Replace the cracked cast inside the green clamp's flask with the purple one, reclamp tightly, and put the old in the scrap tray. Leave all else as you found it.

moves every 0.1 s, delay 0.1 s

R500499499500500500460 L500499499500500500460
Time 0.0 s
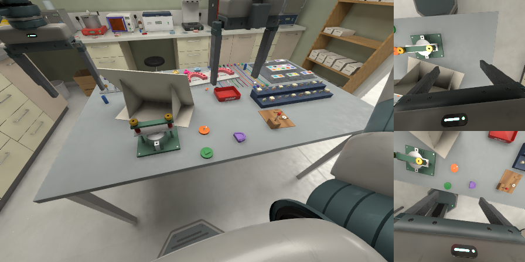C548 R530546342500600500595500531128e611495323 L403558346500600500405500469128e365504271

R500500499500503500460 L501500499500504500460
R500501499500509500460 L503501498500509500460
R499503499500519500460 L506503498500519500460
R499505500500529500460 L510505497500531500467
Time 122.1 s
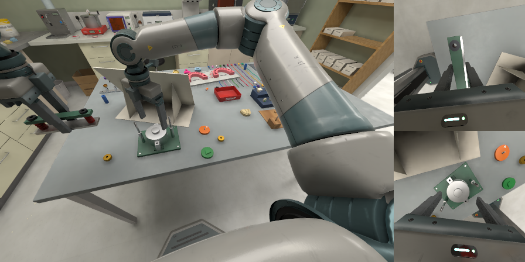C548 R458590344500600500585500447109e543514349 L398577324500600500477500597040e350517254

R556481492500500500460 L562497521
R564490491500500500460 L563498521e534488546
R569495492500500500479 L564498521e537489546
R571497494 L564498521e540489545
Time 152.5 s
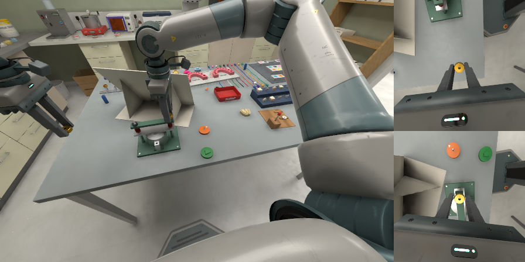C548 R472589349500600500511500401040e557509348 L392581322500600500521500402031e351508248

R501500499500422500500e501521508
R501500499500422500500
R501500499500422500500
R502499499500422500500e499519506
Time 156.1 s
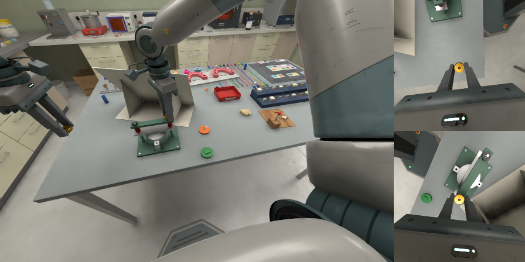C548 R472589349500600500448500585031e548484334 L392581322500600500521500402031e351508248

hold
hold
hold
R501499499500500500500
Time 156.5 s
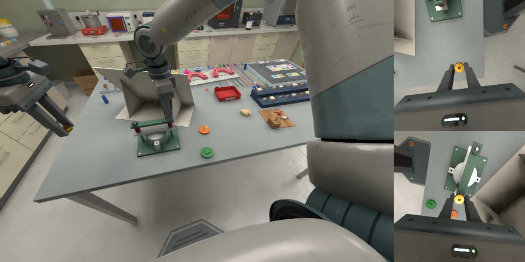C548 R472589349500600500461500592031e546483332 L392581322500600500521500402031e351508248

hold
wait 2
R501499499500495500510
R501499500500475500509
R502499500500451500500
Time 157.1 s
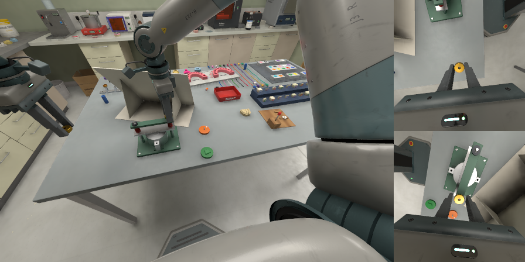C548 R472589348500600500459500591041e546483332 L392581322500600500521500402031e351508248

R502500500500432500500
R503500500500423500500
R502500500500420500500
R501499500500418501500e511530520
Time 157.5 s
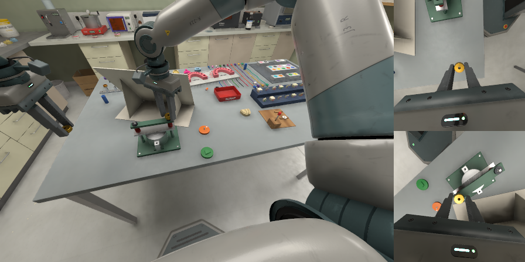C548 R472589349501600500410500543040e550489337 L392581322500600500521500402031e351508248

R501499500500418501500
R501499499500418500500
R502499499500418500500
R502499499500418500500e505528514
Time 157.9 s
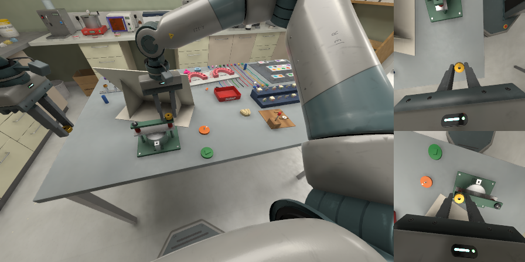C548 R472590349500600500410500456040e554499343 L392581322500600500521500402031e351508248

R502499500500418500500
R501499499500418500500
R501500499500419500500e502524510
R501500499500420500500
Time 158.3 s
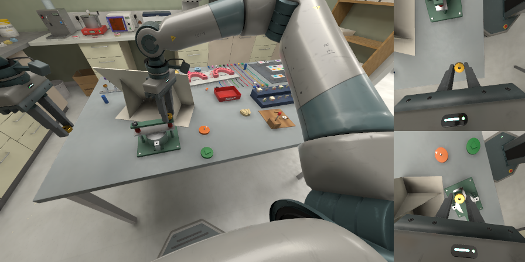C548 R472589349500600500478500402040e556507347 L392581322500600500521500402031e351508248

R501500499500421500500
R501499500500422500500e501521508
R502499499500422500500
R502499500500422500500
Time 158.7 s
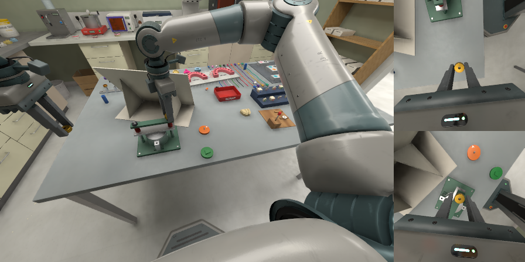C548 R472589349500600500560500420040e557513350 L392581322500600500521500402031e351508248

R501499499500422500500e500518506
R501500499500422500500
R501499499500422500500
R501499499500422500500e498518505
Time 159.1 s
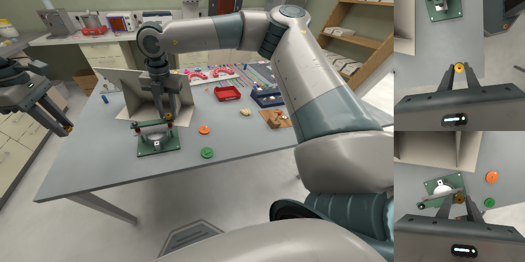C548 R472589349500600500600500492040e557519352 L392581322500600500521500402031e351508248

R501499500500422500500
R502500500500422500500e498516504
R502499499500443500500
R502499499500488500500
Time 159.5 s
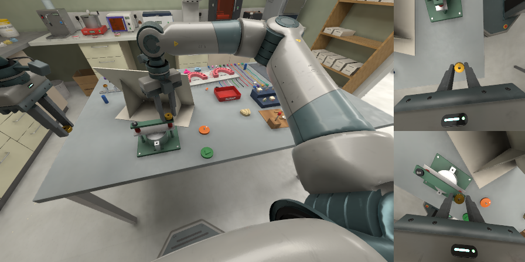C548 R472589349500600500572500570040e557524353 L392581322500600500521500402031e351508248

R501499499500531500482
R501499499500560500500e498488497
R501499500500572500500
R501499499500577500500
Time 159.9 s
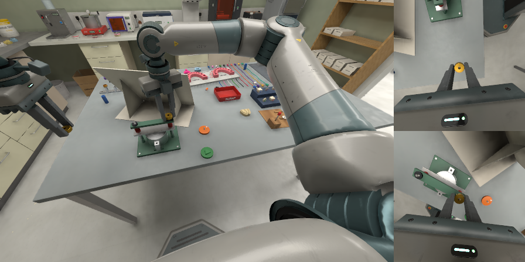C548 R472590349500600500588500548030e557524353 L392581322500600500521500402031e351508248

R501499499500578500500e498484495
R501499499500578500500
R501499499500578500500
R501499499500578500500e497482494
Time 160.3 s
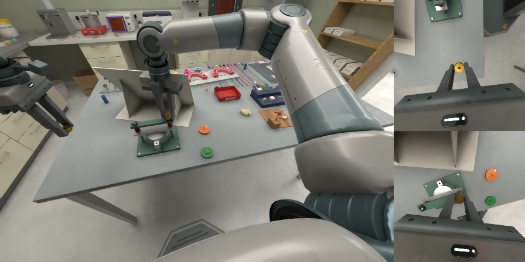C548 R472589349500600500594500466030e558519352 L392581322500600500521500402031e351508248

R501499499500578500500
R500499499500578500500
R500499500500579500500e495481493
R500499500500580500500
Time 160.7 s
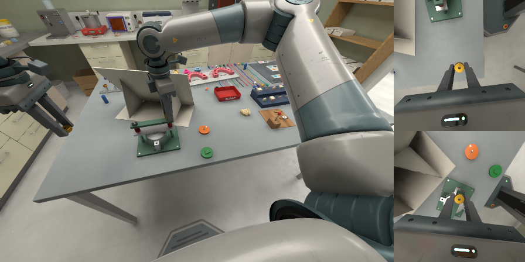C548 R472589349500600500536500407030e557513350 L392581322500600500521500402031e351508248

R500499500500581500500
R500500500500581500500e494478490
R500500500500582500500
R500500500500582500500
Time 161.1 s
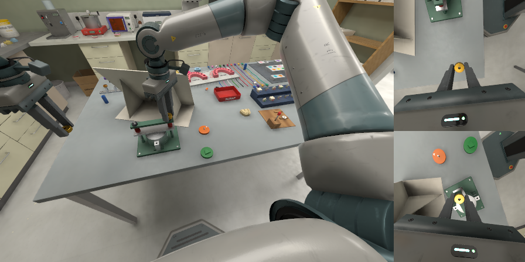C548 R472590349500600500452500413030e556506347 L392581322500600500521500402031e350508248

R500500500500582500500
R501500500500582500500e491476487
R501500500500582500500
R501500500500583500500
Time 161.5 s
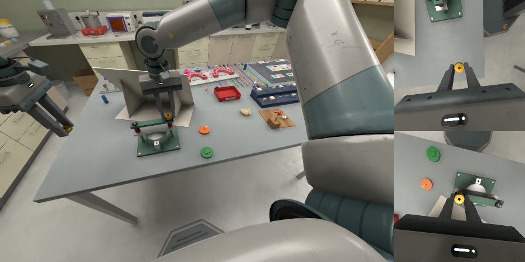C548 R472590349500600500401500483030e554499343 L392581322500600500521500402031e350508248

R501500500500583500500
R501500500500583500500e483472480
R501500500500581500500
R501500500500562500500
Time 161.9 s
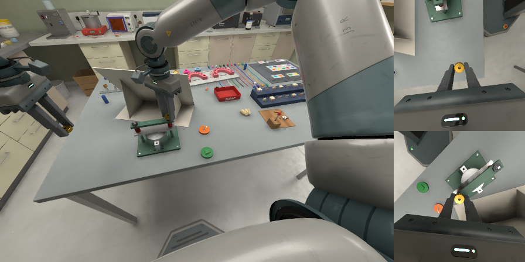C548 R472590349500600500426500567030e551490338 L392581322500600500521500402031e350508248

R501499500501537499500
hold
R501499500500506500500
R501499500500502500500
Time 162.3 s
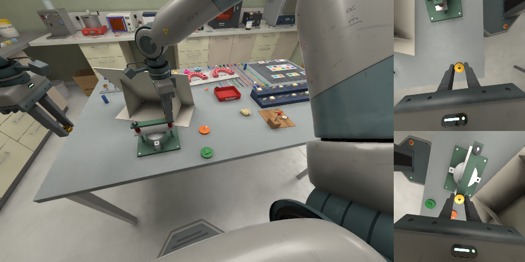C548 R472590349500600500460500592030e547484333 L392581322500600500521500402031e351508248

hold
R501499500500498500510
R501499500500479500500
R501500499500455500500
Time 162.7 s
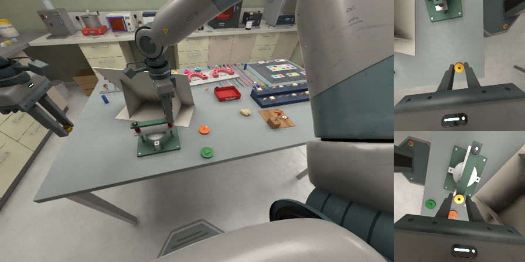C548 R472590349500600500460500592040e547484333 L392581322500600500521500402031e351508248

R501500499500435500500
R502499499500424500500
R502499500500420500500
R502499500500419500500e511530519
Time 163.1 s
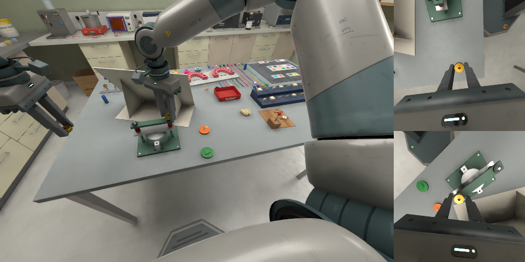C548 R472590349500600500411500546040e551490338 L392581322500600500521500402031e351508248

R501499500500418500500
R501499499500418501500
R501499499500418501500e507528515
R502500499500418500500
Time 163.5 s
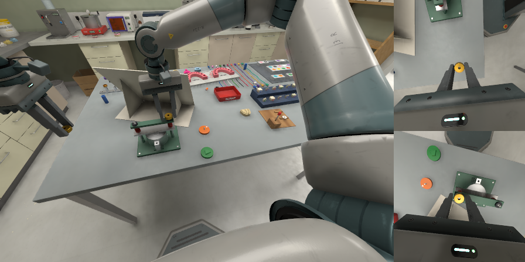C548 R472590349500600500408500460040e554499343 L392581322500600500521500402031e351508248

R502500500500418500500
R501500499500418500500e503525511
R501499499500419500500
R501499499500420500500
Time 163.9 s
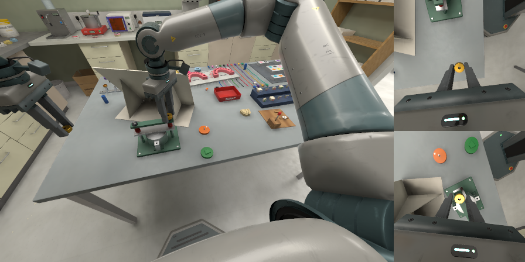C548 R472590349500600500474500403040e556507347 L392581322500600500521500402031e351508248

R502499499500421500500e502521508
R501499500500422500500
R501499500500422500500
R501499499500422500500e500519507
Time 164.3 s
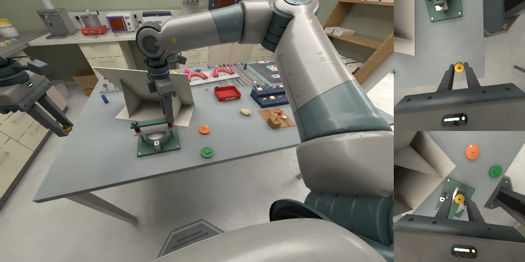C548 R472589349500600500556500417040e557513350 L392580322500600500521500402031e351508248

R501499499500422500500
R502500499500422500500
R502500499500422500500e499518505
R501500499500422500500
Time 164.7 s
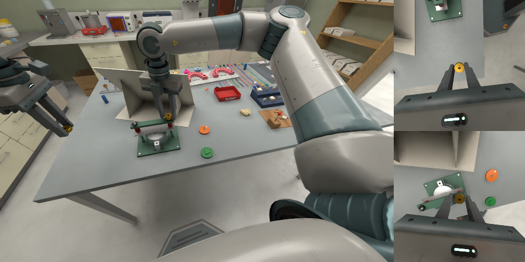C548 R472590349500600500599500488040e557519352 L392581322500600500521500402031e351508248

R501499500500422500500
R501499500500422500500e498515504
R501499499500436500500
R502499499500478500500
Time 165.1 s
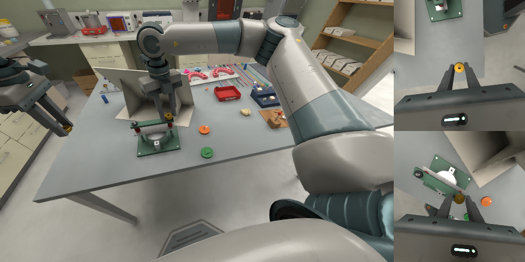C548 R472590349500600500575500567040e557524353 L392580322500600500521500402031e351508248

R501499499500523500482
R501499499500555500500
R501499499500570500500e499488497
R501499499500576500500
